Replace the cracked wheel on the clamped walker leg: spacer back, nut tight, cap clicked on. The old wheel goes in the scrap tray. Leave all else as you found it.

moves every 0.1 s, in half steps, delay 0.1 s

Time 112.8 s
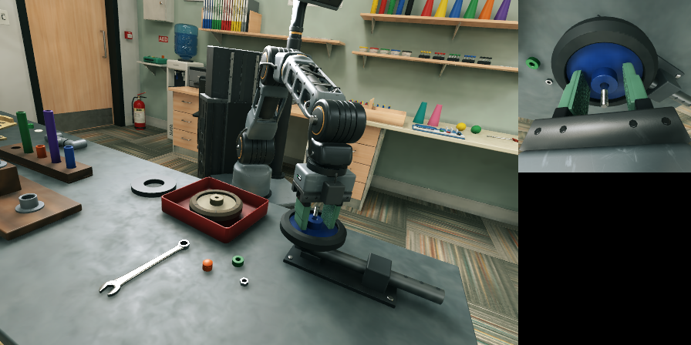C522 R537572365500600500597500524046e517506445

R500496500
R500486500
R500472500
R500452502
R498442500500500500492
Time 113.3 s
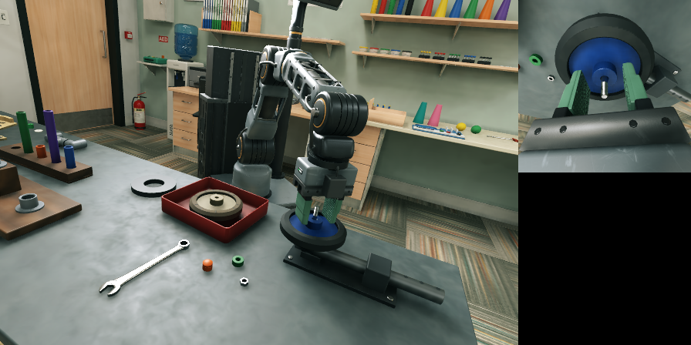C522 R537569365500600500597500524046e517506446

R488452497
R473472493
R451486489
R432494487
R416498483
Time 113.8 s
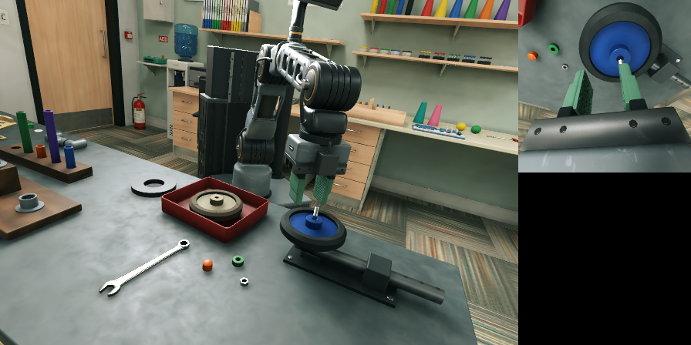C522 R530559363500600500597500524038e515505446

R409504482
R408520482
R416540483
R436564487
R459580490
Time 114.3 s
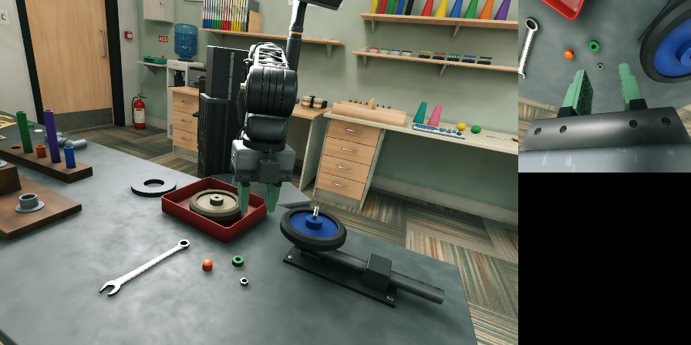C522 R507565358500600500597500524038e508507443

R479584494
R492574499
R500554500
R502532500
R502514500
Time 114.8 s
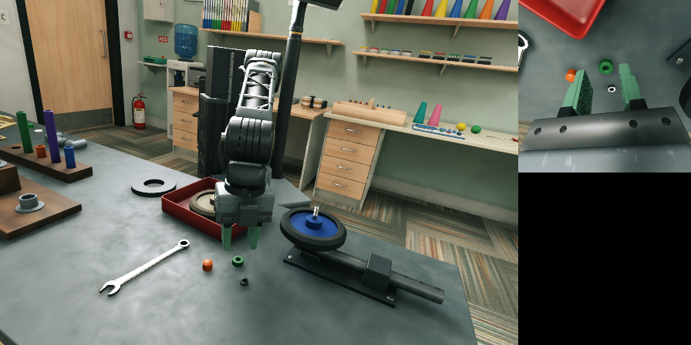C522 R502582357500600500597500524038e506510439

hold
hold
R502508498
R501516494
R501526492
R501528494
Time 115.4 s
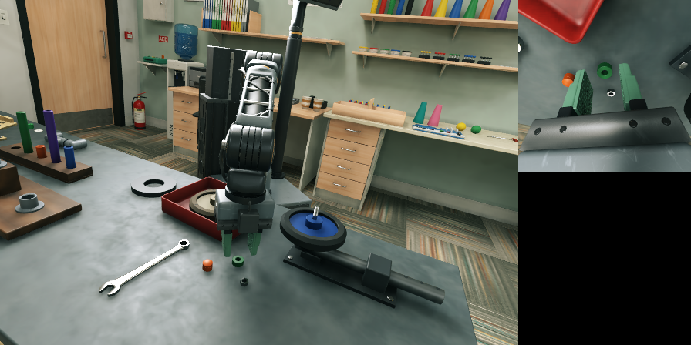C522 R503586357500600500597500524038e506511437

R502528498
R500520500
R500510500
R500504500
hold
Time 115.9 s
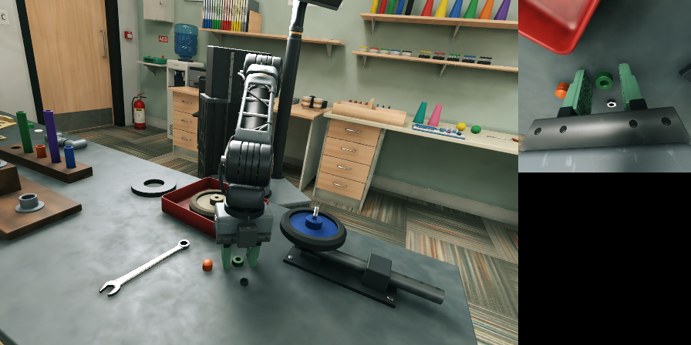C522 R503592356500600500597500524038e506512435

R500500500500500500462
hold
hold
hold
hold
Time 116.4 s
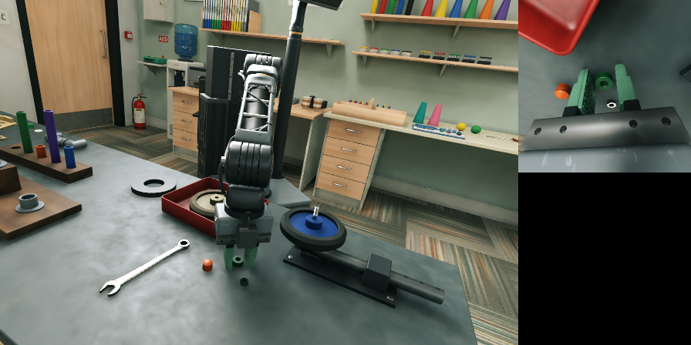C522 R503592356500600500597500524029e506512435

hold
hold
hold
R500486500
R500468500
R500442500
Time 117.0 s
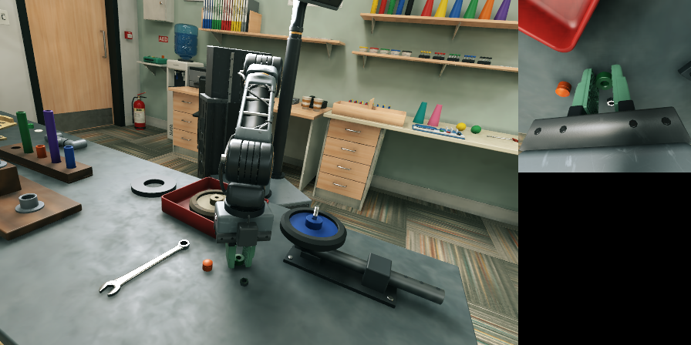C522 R503590356500600500597500524021e506512435

R502420500
R510402503
R523398506
R548410513
R570428519
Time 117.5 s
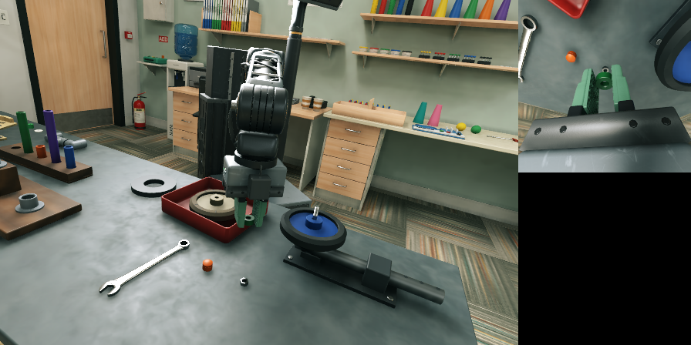C522 R507567357500600500597500524021e507509440

R589454523
R597474524
R597492524500500498500
R589502523
R560512516
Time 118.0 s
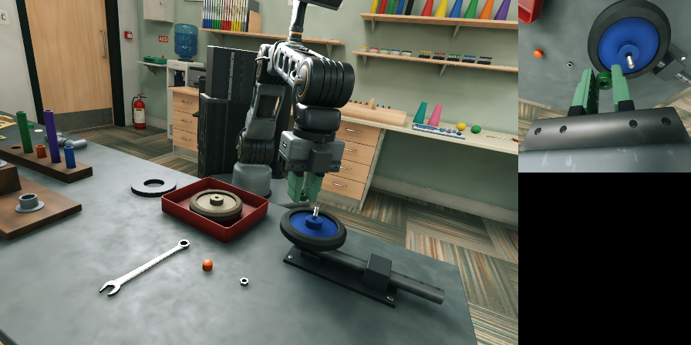C522 R531558363500600500597500524021e514506446

R531516507
R510512501
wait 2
R500500500
hold
R500506500
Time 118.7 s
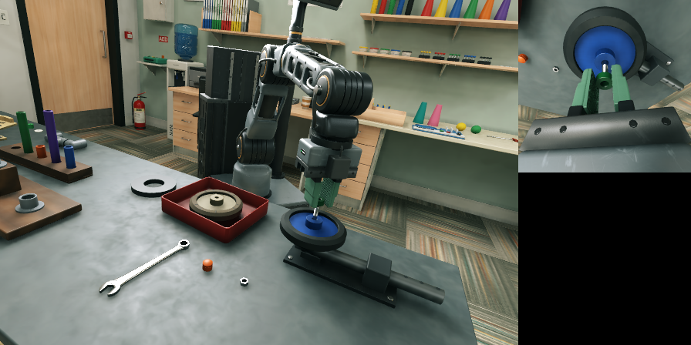C522 R537561365500600500597500524021e517505447

R500512500
R500514500
R500516500
R500524500
R500532500
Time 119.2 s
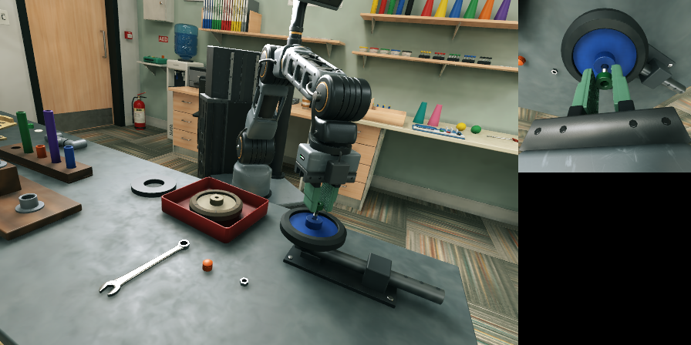C522 R537563365500600500597500524021e517505447

R500526500
R500518500
hold
hold
R500502500500500500513
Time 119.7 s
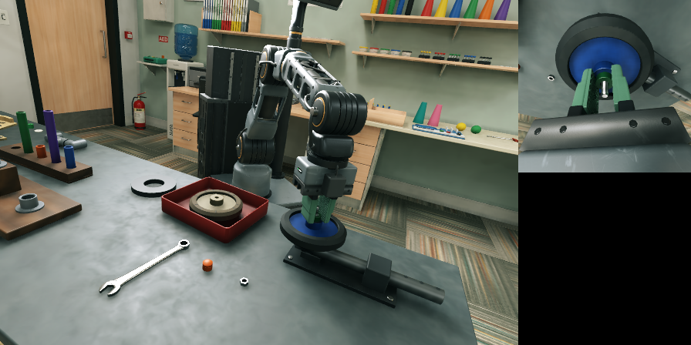C522 R537569365500600500597500524021e517506446

hold
hold
hold
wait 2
R500498500
R500490500
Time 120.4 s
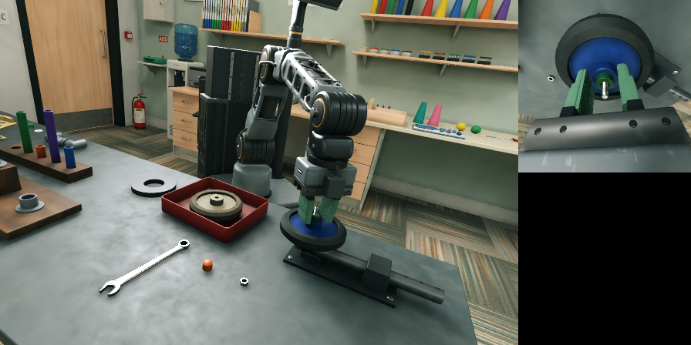C522 R537569365500600500597500524034e517506446

R500480500
R500466500
R498458500500500500495
R489462495
R478472486
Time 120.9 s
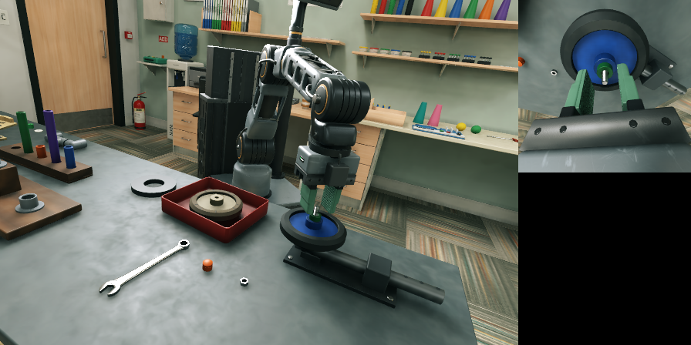C522 R537563365500600500597500524034e517505447

R459484472
R442492462
R427498454
R418504451
R416518449
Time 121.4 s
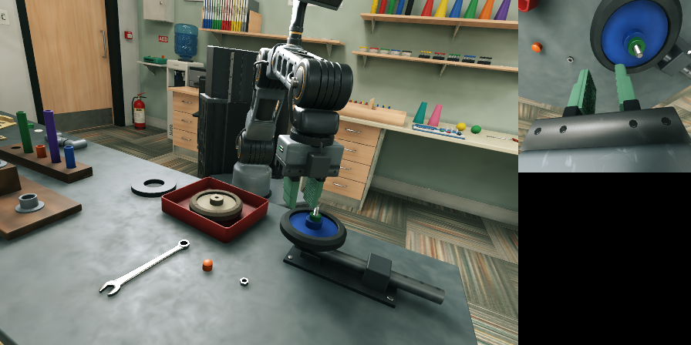C522 R525558357501600500597499524029e514509441

R422534452
R440558462
R459578474
R478586486
R493580495
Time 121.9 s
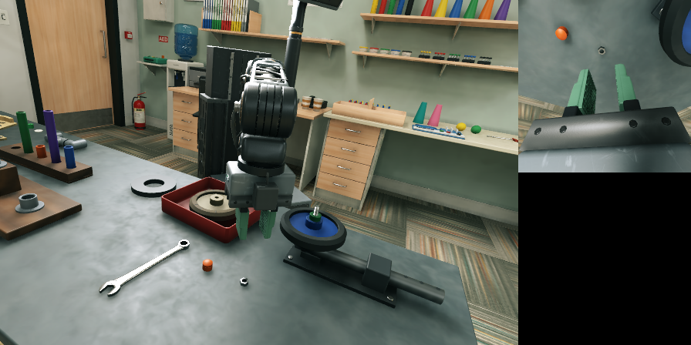C522 R507570346501600500597499524029e507516430

R500558500
R500536500
R500516500
hold
hold
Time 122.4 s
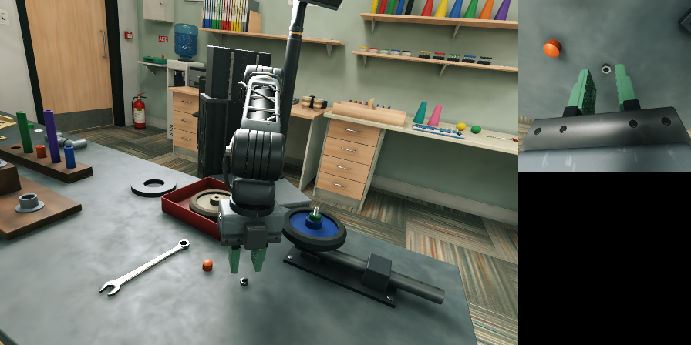C522 R506584345500600500597500524029e507518428

hold
R502508496500502500500
R503516492
R503526490
R503530492
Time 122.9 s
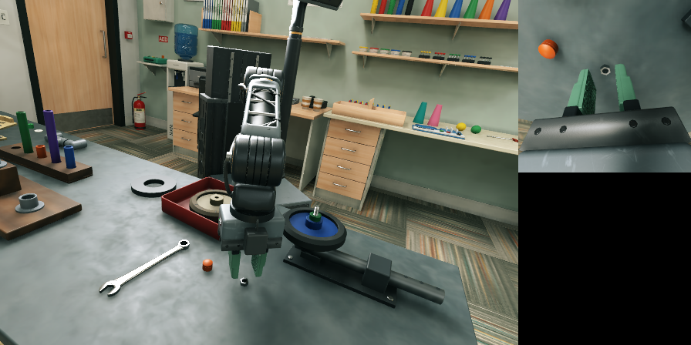C522 R506586344500600500597500523029e507519427

R502528496
R502522500
R500512500
R500504500
hold
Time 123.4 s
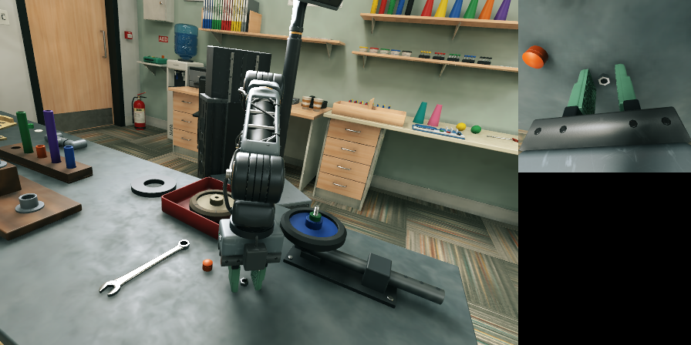C522 R507592343500600500597500523029e507521425

R500500500500500500471
hold
hold
hold
hold
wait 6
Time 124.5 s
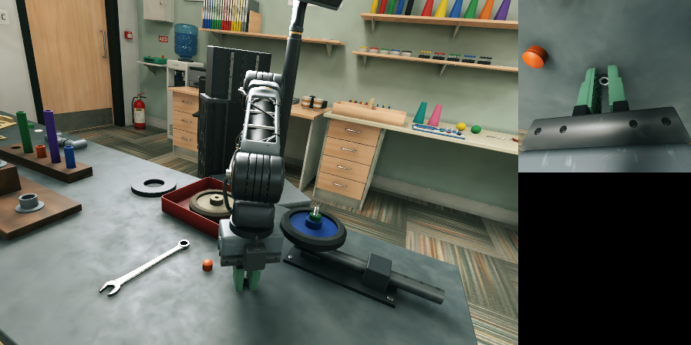C522 R507592343500600500597500523013e507521425

hold
R500488500
R500474500500496502500
R500458500500472502500
R500450500500444500500
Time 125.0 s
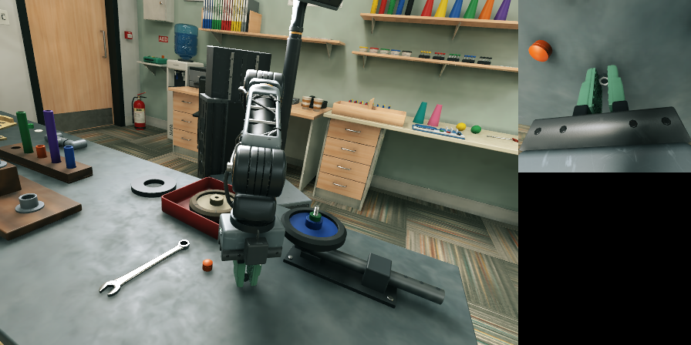C522 R507588343500600500596500526012e507521426

R500438502500424500500
R502430504500414500500
R511428507502410500500
R517432510502408502500
R526436517500408502500
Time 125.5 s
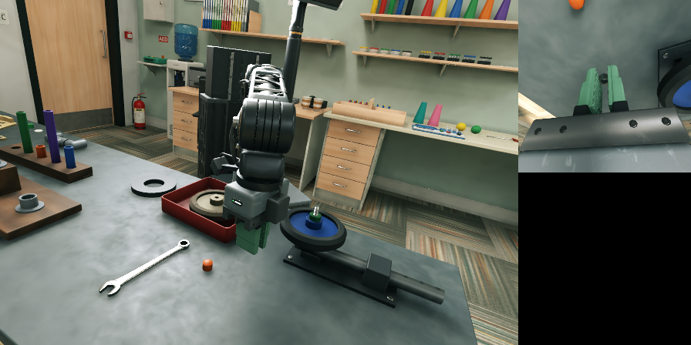C522 R508571344500600500553500585012e508518428

R535444524500408500500
R546456531500408500500
R554470536502408500500
R557480540502410500500
R559490540500410500500
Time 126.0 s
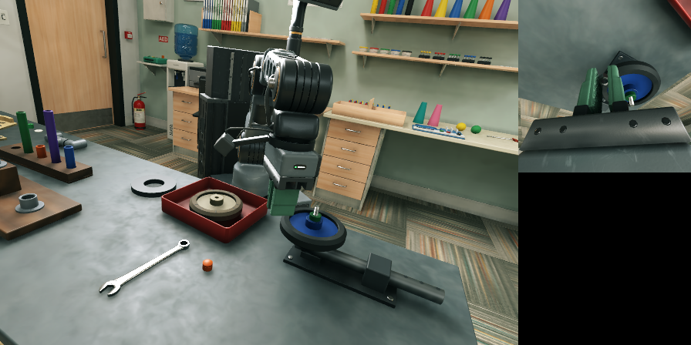C522 R519559352500600500471500596012e512512435

R561496542500408500500
R559500542502410500500
R552504537502418500500
R544508531500430500500
R528512519500452500500
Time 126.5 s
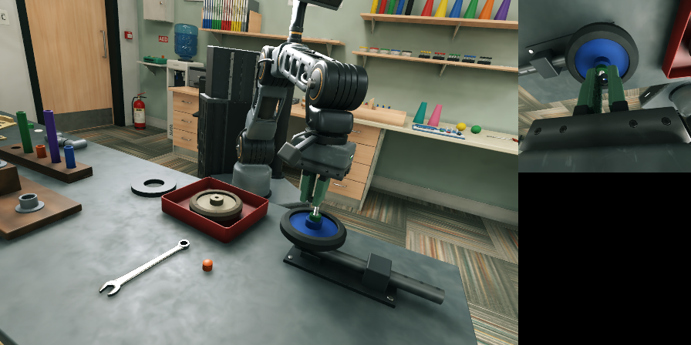C522 R534559363500600500411500546012e516506445

R513512509500472500500
R504510502500488500500
hold
hold
hold
R500502500
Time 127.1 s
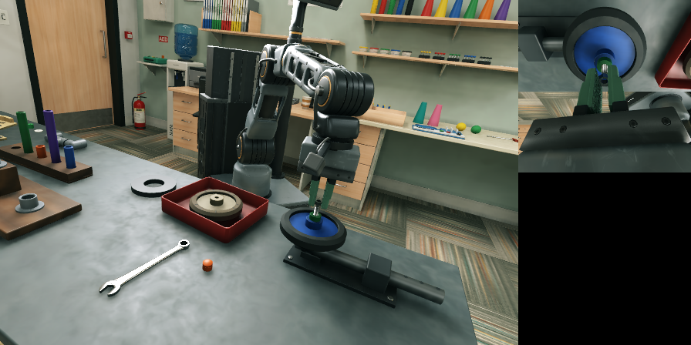C522 R537561365500600500404500528012e517505447

R500506500
R500508500
R500510500
R500510500
R500510500
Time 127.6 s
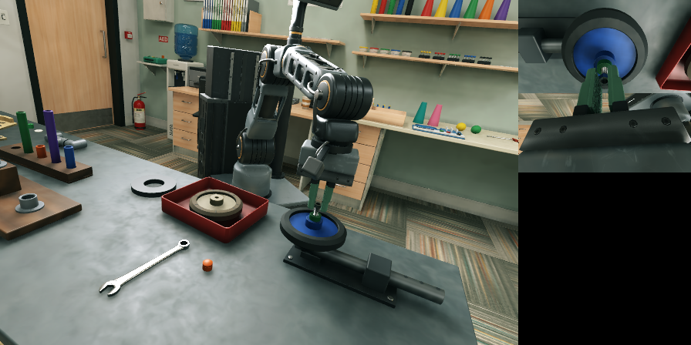C522 R537562365500600500404500528012e517505447

R500510500
R500510500
R500508500
hold
R500502500
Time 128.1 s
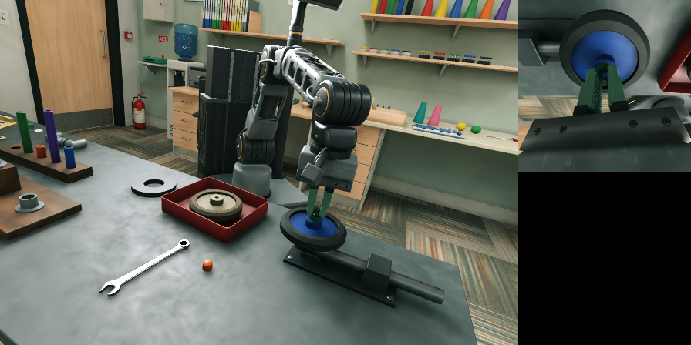C522 R537565365500600500404500529012e517506446

hold
hold
R500502500500538498500
R500502500500578498500
R500502500500600498500
R500502500500608498500
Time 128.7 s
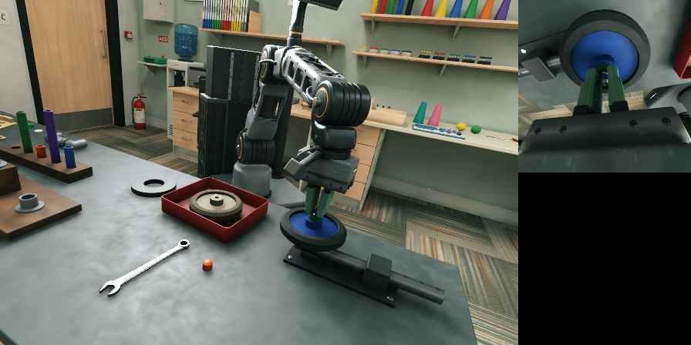C522 R537565365500600500416500554012e517506446

R500502500500612500500
R500502500500612500500
R500502500500610498500
R500502500500610498500
R500502500500612500500
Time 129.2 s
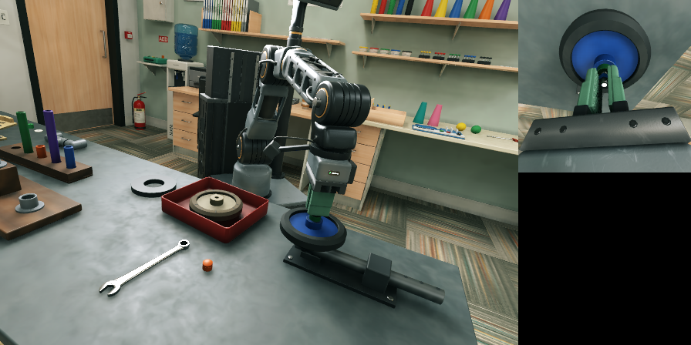C522 R537565365500600500511500599012e517506446

R500502500500612500500
R500502500500612500500
R500502500500612498500
R500502500500612498500
R500502500500610500500
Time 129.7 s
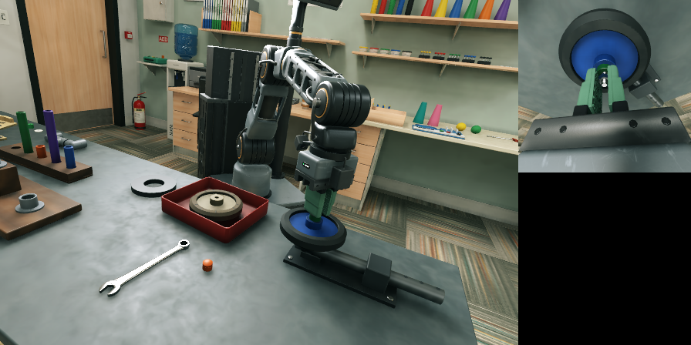C522 R537565364500600500586500550012e517506446

R500502500500610500500
R500502500500612498500
R500502500500612498500
R500502502500612500500
R500502502500610500500
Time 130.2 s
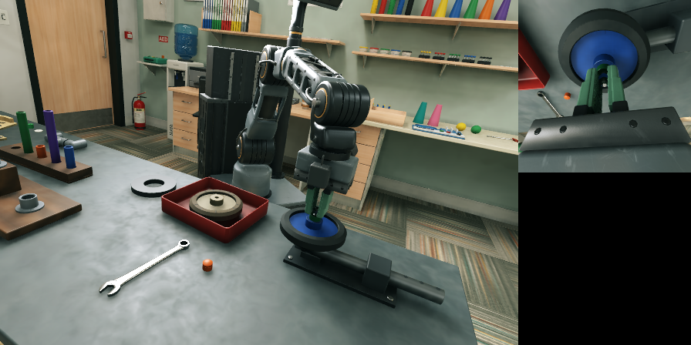C522 R537565364500600500582500443012e517506446

R500502502500610498500
R500502502500612498500
R500502502500612500500
R500502502500612500500
R500502502500610500500
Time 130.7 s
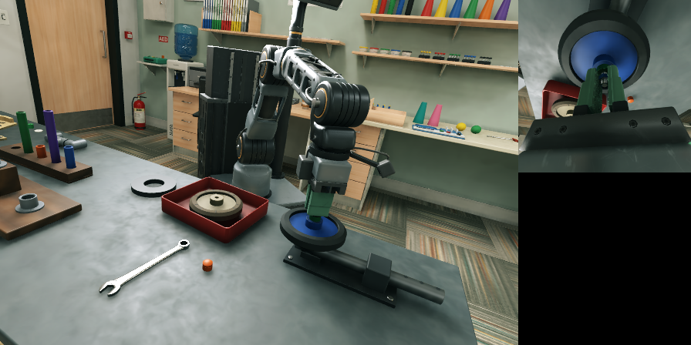C522 R537565365500600500504500400012e517506446

R500502502500604500500
R500502500500592500500
R500502500500556500500
R500502500500520500500
hold
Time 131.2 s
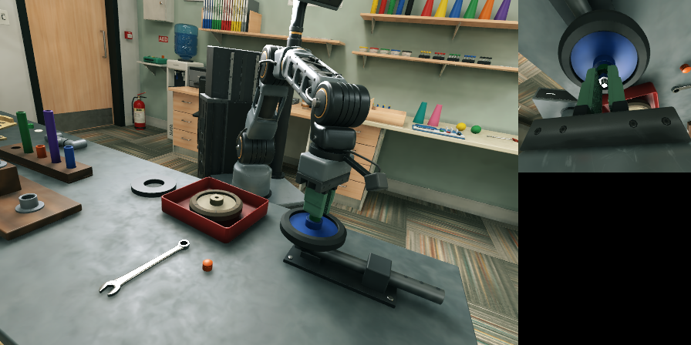C522 R537565365500600500428500431012e517506446

hold
R500502500500500500510
R500502500500500500509
hold
hold
R500500500500492500500
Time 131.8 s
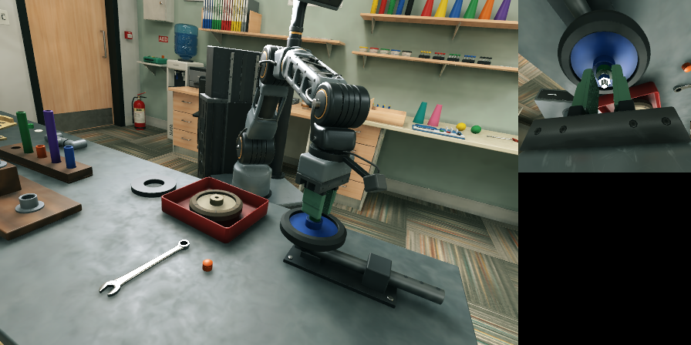C522 R537566365500600500427500431021e517506446

R500500500500460500500
R500500500500424500500
R500498500500402500500
R502498500500392500500
R502500500500390500500
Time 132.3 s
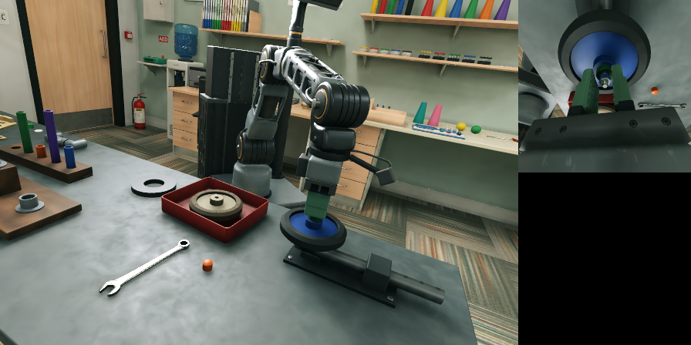C522 R537566365500600500477500403021e517506446

R500500500500390500500
R500500500500388500500
R500500500500388500500
R500500500500388500500
R500500500500388502500
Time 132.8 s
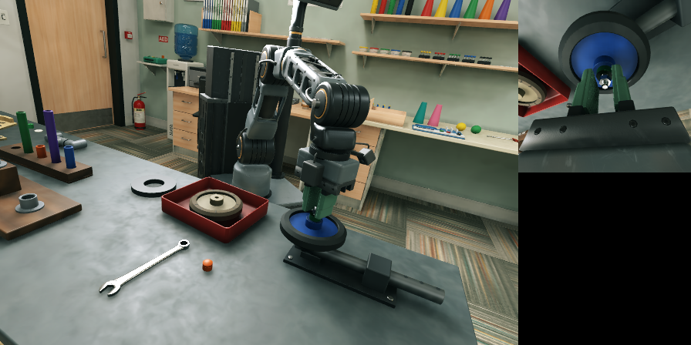C522 R537566365500600500564500423021e517506446

R500500500500390502500
R500500500500390500500
R500500500500388500500
R500500500500388502500
R500500500500388502500
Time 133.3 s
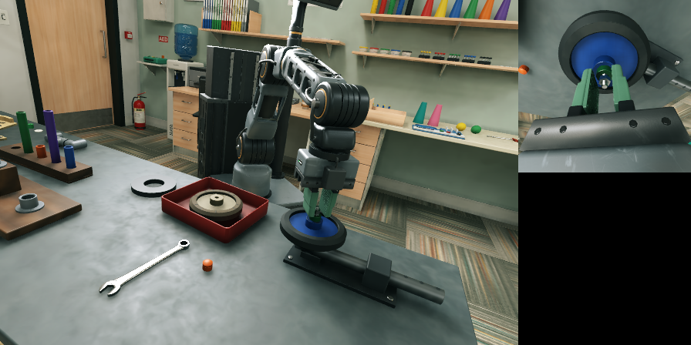C522 R537566365500600500597500525021e517506446

R500500500502390500500
R500500500500390500500
R500500498500388500500
R500500500500388502500
R500500500500390502500
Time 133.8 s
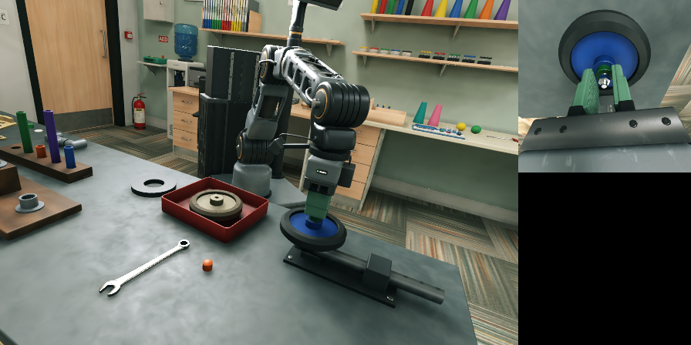C522 R537566365500600500528500596021e517506446

R500500500500388500500
R500500500500388500500
R500500500500390500500
R500500500500390500500
R500500500500396500500
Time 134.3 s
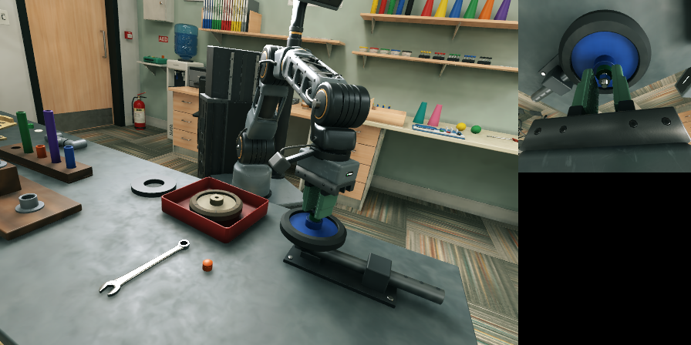C522 R537566365500600500433500574021e517506446

R500500500500408500500
R500500500500442500500
hold
hold
R500500500500500500479
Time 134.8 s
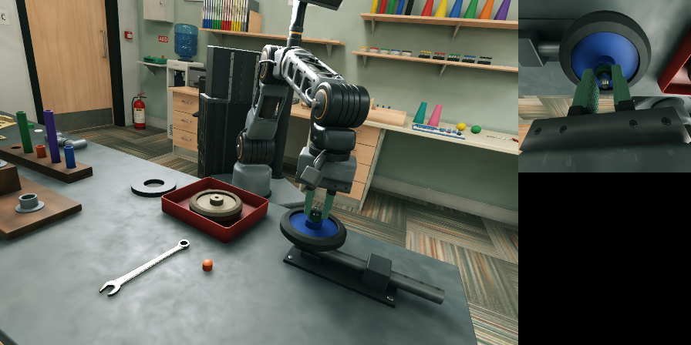C522 R537566365501600500404500528021e517506446

hold
hold
hold
hold
hold
R500498500500508500500
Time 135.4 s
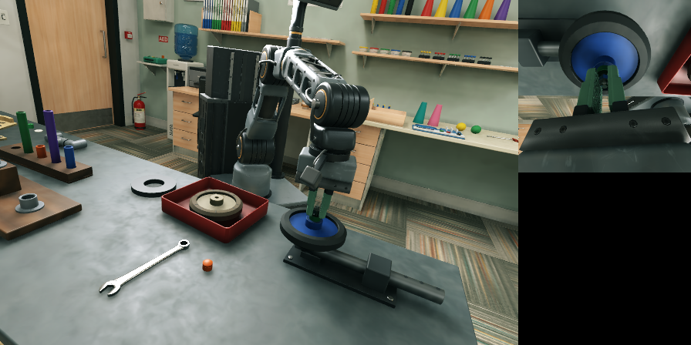C522 R537566365500600500404500528012e517506446

R500500500500540500500
R500500500500576500500
R500500500500598500500
R500500500500606500500
R500500500500610500500
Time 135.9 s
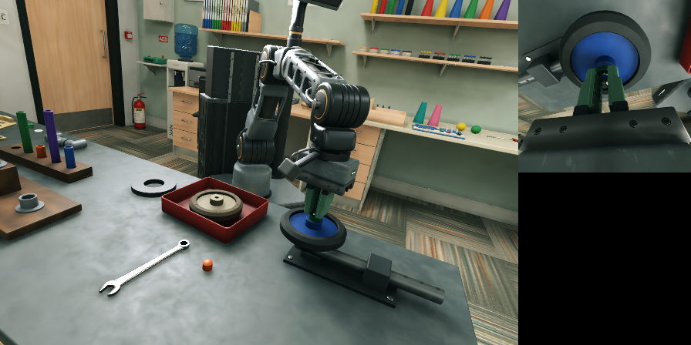C522 R537566365500600500428500569012e517506446

R500500500500612500500
R500500500500612500500
R500500500500610500500
R500500500500610500500
R500500500500612500500
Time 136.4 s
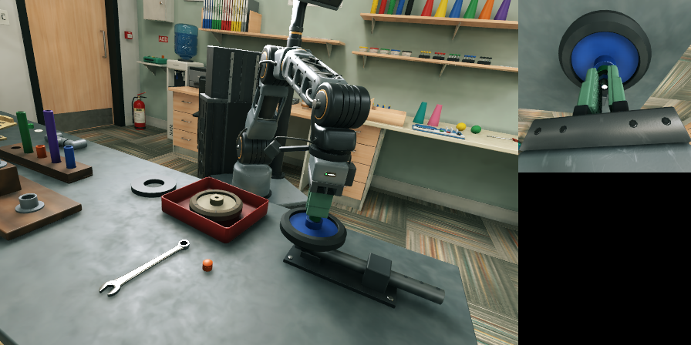C522 R537566365500600500521500598012e517506446

R500500500498612500500
R500500500498612500500
R500500500500612498500
R500500500500610498500
R500500500500610500500
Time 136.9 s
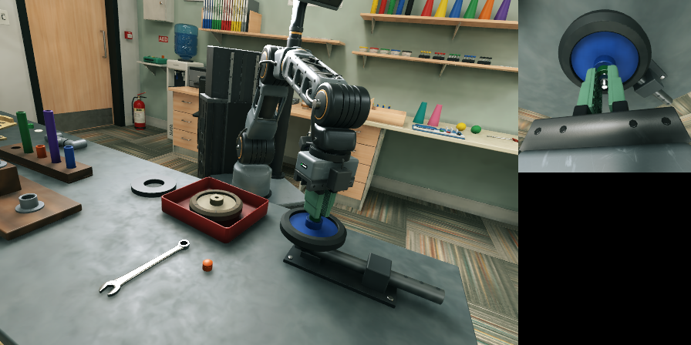C522 R537566364500600500595500532012e517506446

R500500500500612500500
R502500500500612500500
R502500500500612500500
R502500500498610500500
R502500500498610500500
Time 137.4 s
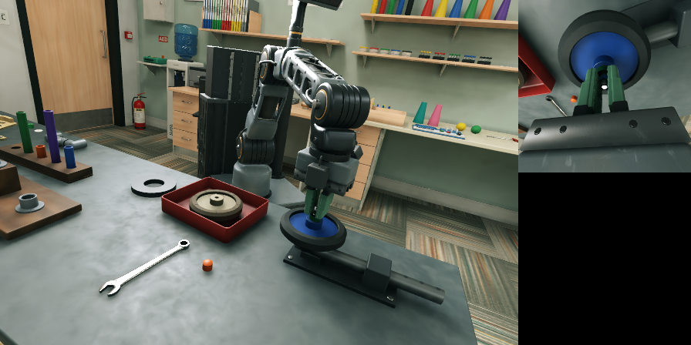C522 R537566365500600501576500435012e517506446

R502500500500612498500
R502500500500612498500
R502500500500612500500
R502500500500610500500
R502500500498604498500
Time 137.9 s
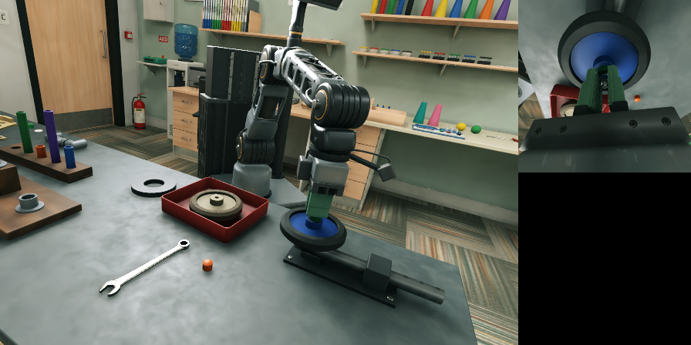C522 R537566365500600501483501401012e517506446

R502500500498592500500
R502500500500556500500
R502500500500520500500
hold
hold
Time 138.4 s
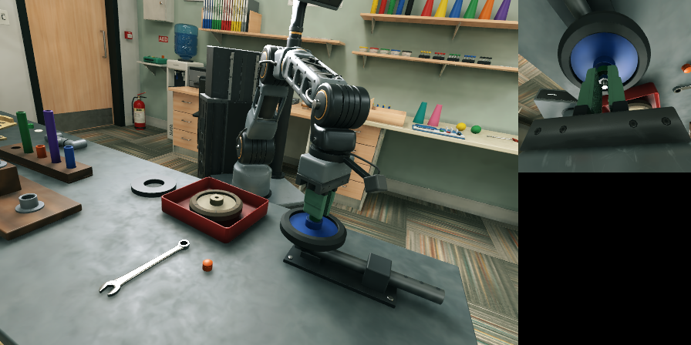C522 R537566365500600500427500431012e517506446

R502500500500500500510
R502500500500500500509
hold
hold
R498500500500492500500
R498500500500460500500
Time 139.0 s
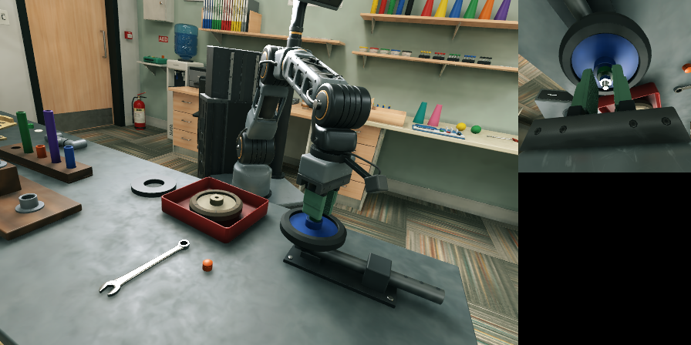C522 R537566365500600500428500431021e517506446

R500500500500424500500
R500500500500402500500
R500500500500392500500
R500498500500390500500
R500500500500388500500
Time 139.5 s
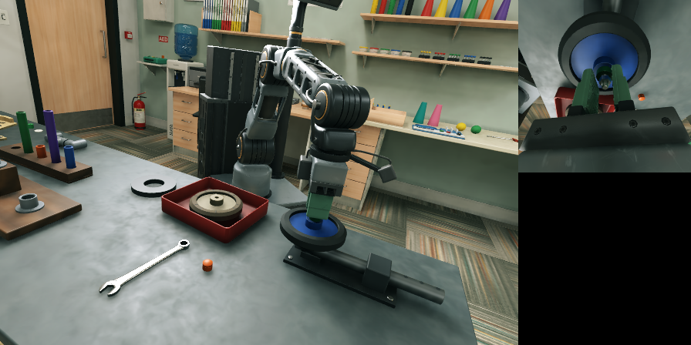C522 R537566365500600500497500400021e517506446

R500500500500388500500
R500500500500390500500
R500500500500390500500
R500500500500388502500
R500500500500388502500
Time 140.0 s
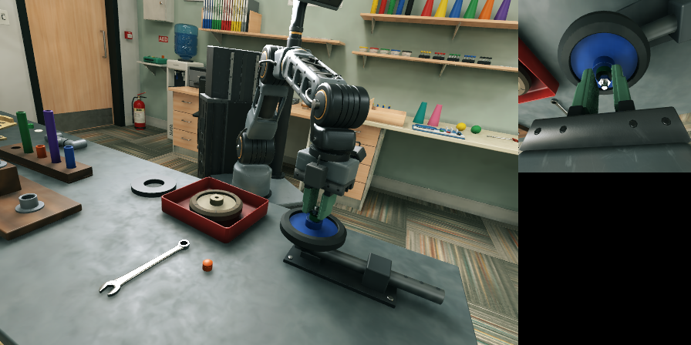C522 R537566365501600500578499437021e517506446

R500500500500388500500
R500500500500388500500
R500500500500390500500
R500500500500390502500
R500500500500388502500
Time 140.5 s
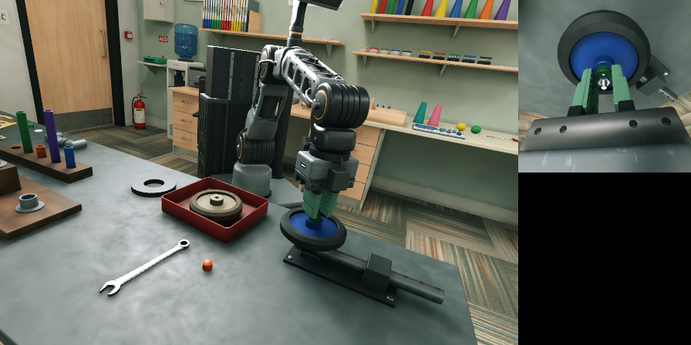C522 R537566365501600500594500535021e517506446

R500500500500388500500
R500500500500388500500
R500500500500390502500
R500500500500390502500
R500500500500388500500
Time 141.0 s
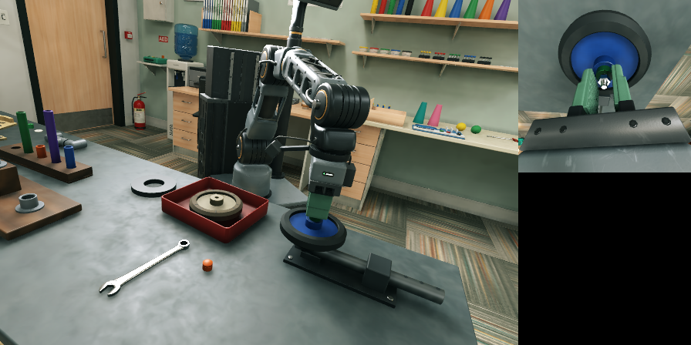C522 R537566365500600500508500600021e517506446

R500500500500388500500
R500500500500388500500
R500500500500390500500
R500500500500396500500
R500498500500408502500
